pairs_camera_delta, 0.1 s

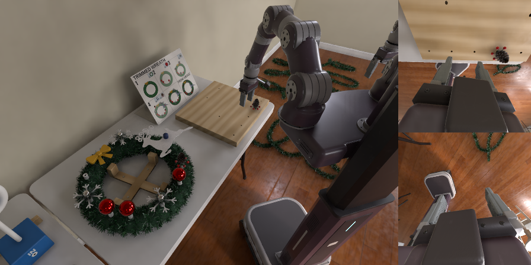R 860 -287 1143, 0 72 70, 96 -19 20, 94. L 249 -166 1251, -1 73 68, 69 -49 53, 57. Base. Camera 1652, 0 -72 -70

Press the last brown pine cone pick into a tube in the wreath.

L: position x=+37 y=-25 z=+38 rotation rx=+0.5 ry=+0.3 rz=-0.3 | base forward=+0 left=+0 turn_left=+0.0
